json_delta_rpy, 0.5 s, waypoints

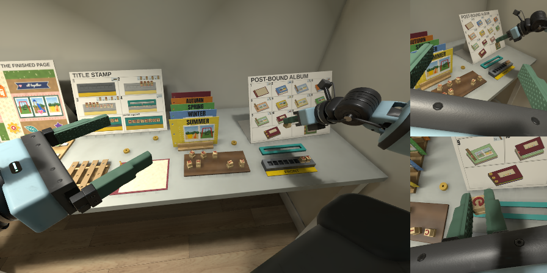R 493 -541 988, 75 -5 -66, -11 -99 -5, 16. L 419 -11 1161, 38 -92 -7, -92 -37 -9, 110. Base. Camera 187 -39 1327, 68 -35 -64, -46 -89 0

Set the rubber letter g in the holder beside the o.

{"right": {"position": {"x": -18.6, "y": -42.8, "z": -7.0}, "rotation": {"roll": -1.2, "pitch": 1.8, "yaw": -34.3}, "grip": 0.08}, "left": {"position": {"x": -0.1, "y": 0.1, "z": 0.0}}, "base": {"forward": 0.1, "left": -0.2, "turn_left": 0.0}}
